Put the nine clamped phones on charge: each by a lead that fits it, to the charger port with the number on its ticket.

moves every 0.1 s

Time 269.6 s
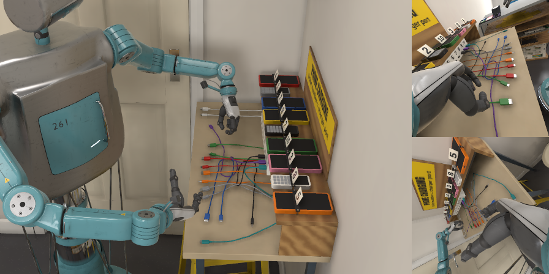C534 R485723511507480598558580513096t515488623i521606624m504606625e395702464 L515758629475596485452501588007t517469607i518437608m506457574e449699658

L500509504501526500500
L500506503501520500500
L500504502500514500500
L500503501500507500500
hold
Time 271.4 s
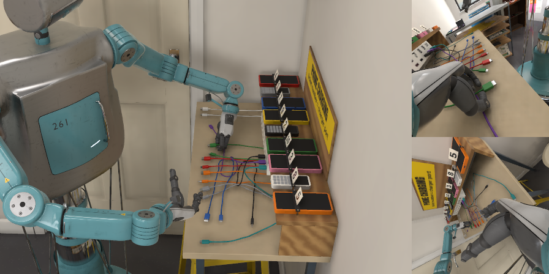C534 R485723511507480598558580513096t515488623i521606624m504606625e395702464 L509774629471596496487500599007t518469606i518437608m506457574e459703651

hold
hold
Lt500497500i500503500
Lt500495500i500505500
hold
Li500505500
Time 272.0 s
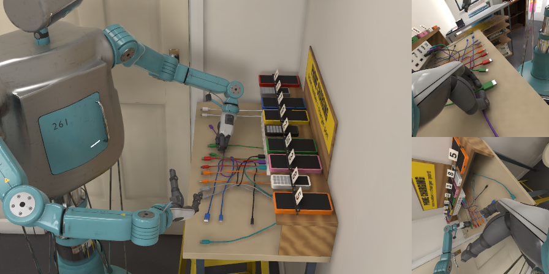C534 R485723511507479598558580513096t515488623i521606624m504606625e395702464 L509775629472596496488500599002t518465606i518440608m506457574e459703651

Li500505500
hold
Lt499503500i500501500
Lt500499499i501503499m500500499
Lt500496497i501505497m500500497
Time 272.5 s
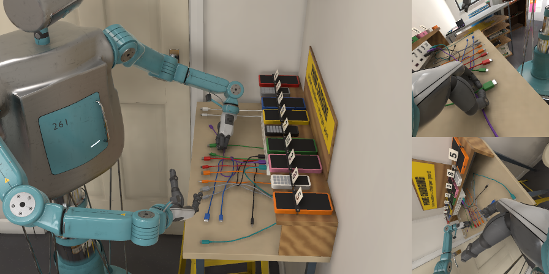C534 R485723511507479598558580513096t515488623i521606624m504606625e395702464 L509775628472596496488500599000t518465606i519444607m506457574e459703651

Lt500493497i501507496
Li501506497m500500497
Lt500497499i500503499m500500497
Lt500499500i500501500m500500497
Lm500500497
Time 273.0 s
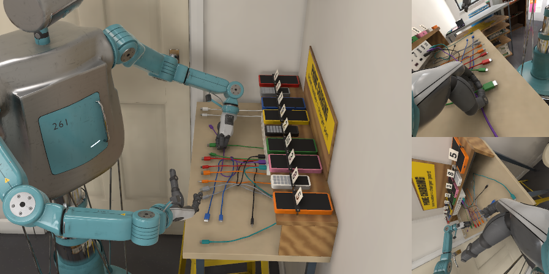C534 R485723511507479598558580513096t515488623i521606624m504606625e395702464 L509775629471596496487500599000t518463605i519447606m506457569e459703651

L500500500t500498500i500502500m500500497
Lm500500497
L500497500t500497499i500503499m500499498
L500486500t501493497i501506497m500499498
L501474499500497500500t501492497i501507496
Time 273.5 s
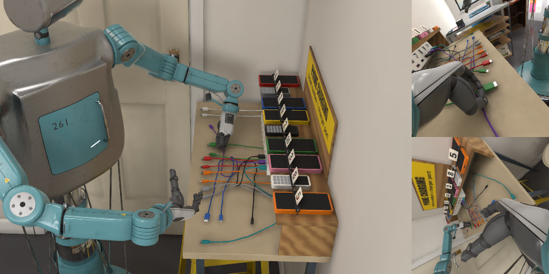C534 R485723511507479598558580513096t515488623i521606624m504606625e395702464 L509772629471596496488500599000t518462605i519447607m506456565e458702652

L502468494500488500500m500499498
L503469490500477500500t501492496i502508496
L503475488500470501500t501492496e468497513
L504481487499467501500t501490495i501510495
L505484486499466500500t501488494i498510494
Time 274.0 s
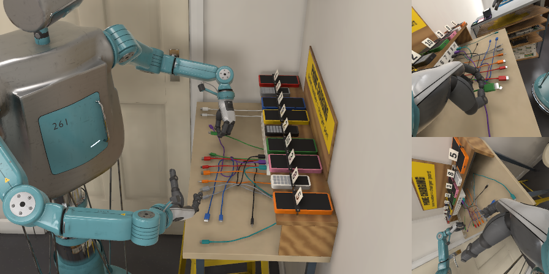C534 R485723511507479598558580513096t515488623i521606624m504606625e395702464 L511758623475596485449499586000t517461606i524449607m506455563e445700659

L505485485499466500500t502486492i498511492
L504485485499466500500t503487493i500511493
L504485485500466500500t504490494i501509494m500500501
L503484485500466500500t503492496i501507496m500501502
L504485484499466500500t503495498i501504498m500501503
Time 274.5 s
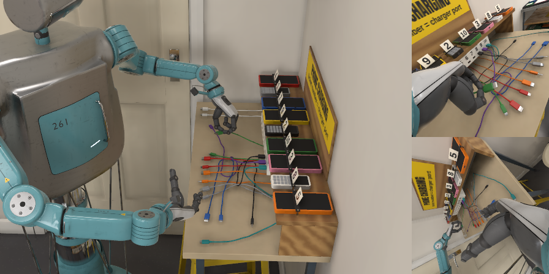C534 R485723511507479598558580513096t515488623i521606624m504606625e395702465 L514751616486596475411499545000t515461606i519449608m506455563e430702659

L505488484499466500500t503496498m500501504e484523481
L506491484499466500500e490532472
L508496485500466500500m500500504
L510501485500465500500
L511503484500465499500
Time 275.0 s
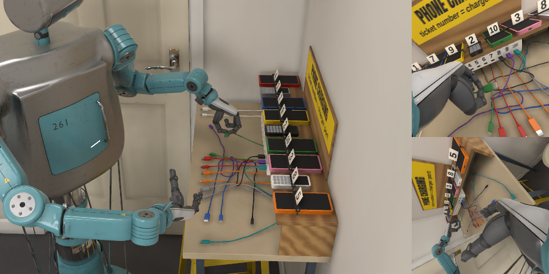C534 R485723511507480598558580513096t515488623i521606624m504606625e395702464 L518746607506595471402500479000t515462606i520449608m506456569e426717644

L510504484500466499500
L510504484500466500500
L510504483500466501500e523519455
L511504483501466501500e528512461
L511504484501466500500e532507466
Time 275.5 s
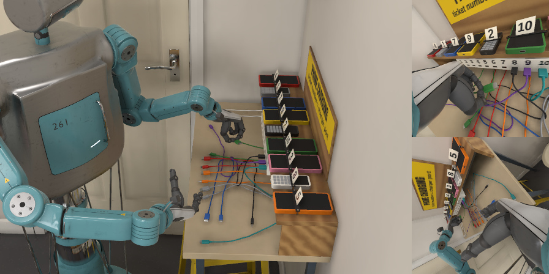C534 R485723511507480598558580513096t515488623i521606624m504606625e395702464 L525748598523595479434500425000t515462606i520449608m506456570e436730619

L511504484500466500500e533505464
L511506486500467500500e530503459
L511509489501470500500e524500458
L510512493501474500500e520497464
L509512497500480500500e515497475
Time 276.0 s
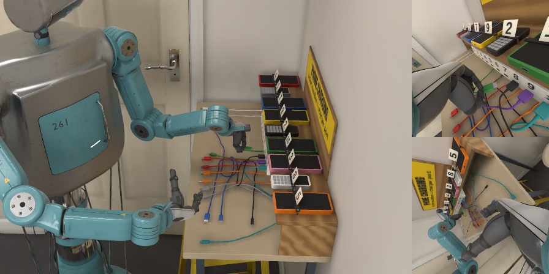C534 R485723511507480598558580513096t515488623i521606624m504606625e395702464 L531752592531595495485500401000t515462606i520449608m506456570e450731599

L506510499500486500500
L503506500
hold
L500500500500500500500
Lm500500499
hold
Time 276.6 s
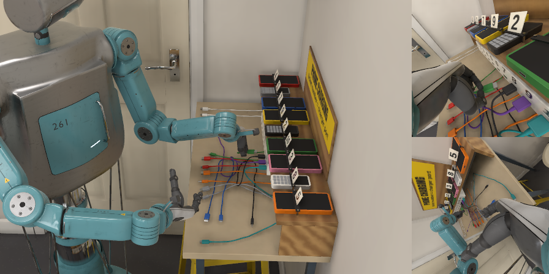C534 R485723511507480598558580513096t515488623i521606624m504606625e395702464 L533755592531595499498500400000t515462606i520449608m506456569e453730595

hold
hold
L500499500500496505500
L500499501500491509500
L501498501500488511500e520490476
L501497501500487513500e517487463
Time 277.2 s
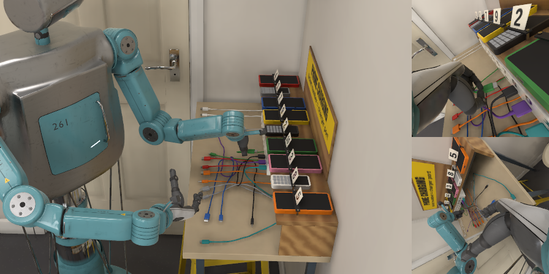C534 R485723511507480598558580513096t515488623i521606624m504606625e395702464 L532754593523597502506500400000t515462606i520449608m506456569e458728590

L500498500499487513500t503495498e516484457
L499499499499489512500e516483462
L502499499500494508500
L506499499
hold
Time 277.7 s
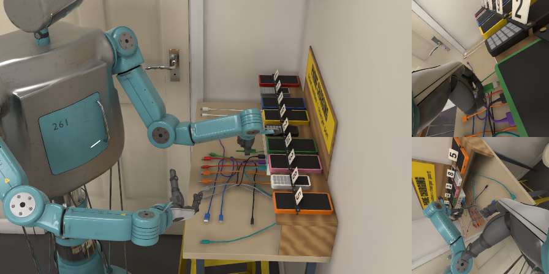C534 R485723511507479598558580513096t515488623i521606624m504606625e395702464 L533754593503600503523502403000t515462606i520449608m506456569e466721575

hold
hold
L506500500
L511500499
L512499499
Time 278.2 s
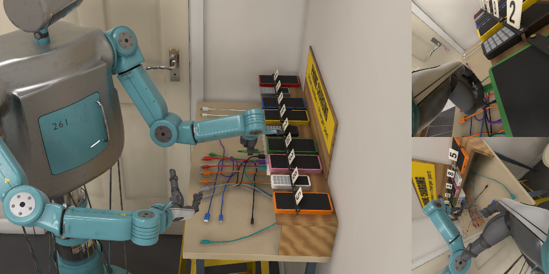C534 R485723511507479598558580513096t515488623i521606624m504606625e395702464 L535754593504600503523502403000t515462606i520449608m506456569e468719575

L509499500
L508500500
L508500500
hold
hold
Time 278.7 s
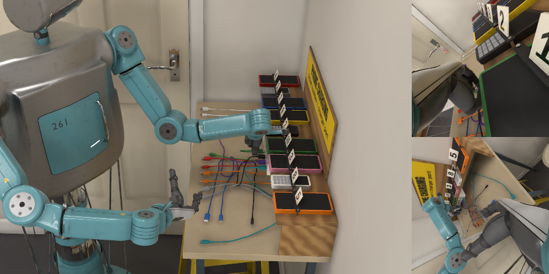C534 R485723511507480598558580513096t515488623i521606624m504606625e395702464 L539753592503600503523502403000t515462606i520448608m506456569e472717575

hold
L502500499
L501500500499500499500m500500501
L501500500494500500500
L501500501490500500500
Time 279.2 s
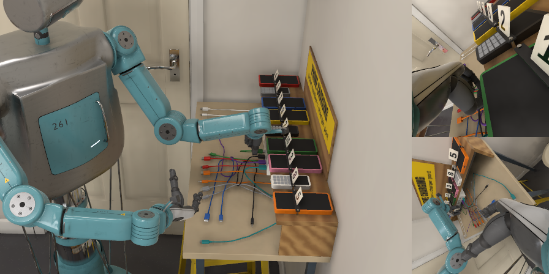C534 R485723511507479598558580513096t515488623i521606624m504606625e395702464 L539754592504600499523498403000t515462607i520448608m506456570e471718575

L503500500492502499500
L505500499497504498500
L507500498499504496500t504494497i501505497
L508500498500504496500i501506496
L508500498t504493497i501507496m500500499
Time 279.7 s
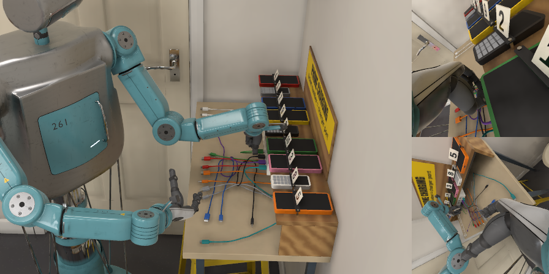C534 R485723511507479598559580513096t515488623i521606624m504606625e395702464 L539754592507599492518491402000t515461607i520447609m506456570e469719576

L509499498500502499500
L509499499t504492496i501509495
hold
L504499500t503491495i501510494m500500499
L503499500
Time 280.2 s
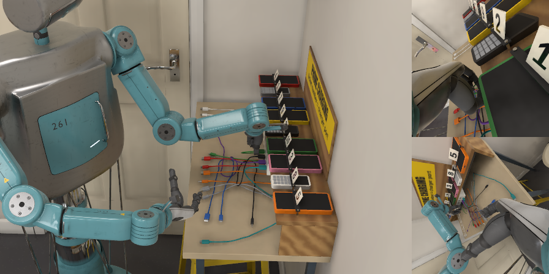C534 R485723511507479598559580513096t515488623i521606624m504606625e395702464 L540754592508599492517491402000t515461607i520447609m506456569e470719576

Lt503490494i501511493m500500498
hold
Lt503488493i501512492
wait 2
Lt504489493i502511492
Lt504496496i501503496m500500502
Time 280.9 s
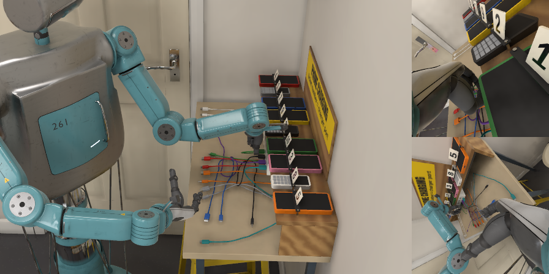C534 R485723511507479598558580513096t515488623i521606624m504606625e395702464 L541754591508599492516491402000t515461607i519447609m506456567e470719576

Lt503503499i499495499m500500505
Lt503506500i499492499
Lt502507501i498491500m500500505
Lt503507501i499493500m500500502
Lt504506501i500498500m500500502
